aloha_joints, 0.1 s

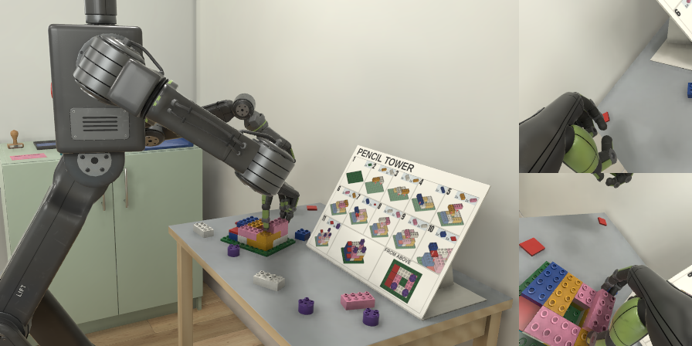R joints 58 11 -92 90 29 -58 54, 441 98 66, -1 0 -100, 79 61 -1, 63, tips 15 7 124, 23 85 125, 6 85 125, -10 42 56, -22 41 51. L joints 18 43 -15 105 38 -72 16, 505 317 144, 1 0 -100, -100 10 -1, 2, tips 18 -35 107, 18 -60 108, 6 -43 74, -10 -40 66, -22 -39 60. Torso joints 471. Base. Camera 68 -1175 549, 24 94 -26, 97 -24 3
[0.313, 0.757, -0.256, 1.835, 0.662, -1.254, 0.286, 0.02, 0.018, -0.035, 0.107, 0.018, -0.060, 0.108, 0.006, -0.043, 0.074, -0.010, -0.040, 0.066, -0.022, -0.039, 0.060, 1.012, 0.197, -1.604, 1.575, 0.507, -1.011, 0.948, 0.66, 0.015, 0.007, 0.124, 0.023, 0.085, 0.125, 0.006, 0.085, 0.125, -0.010, 0.042, 0.056, -0.022, 0.041, 0.051, 0.471, 0.000, 0.000, 0.000]

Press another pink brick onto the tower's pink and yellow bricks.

[0.309, 0.758, -0.255, 1.837, 0.661, -1.252, 0.287, 0.01, 0.018, -0.035, 0.107, 0.018, -0.060, 0.108, 0.006, -0.043, 0.075, -0.010, -0.040, 0.066, -0.022, -0.039, 0.060, 1.024, 0.197, -1.615, 1.581, 0.510, -1.011, 0.960, 0.87, 0.015, -0.004, 0.123, 0.023, 0.094, 0.125, 0.006, 0.096, 0.125, -0.010, 0.041, 0.060, -0.022, 0.040, 0.055, 0.472, 0.000, 0.000, 0.000]
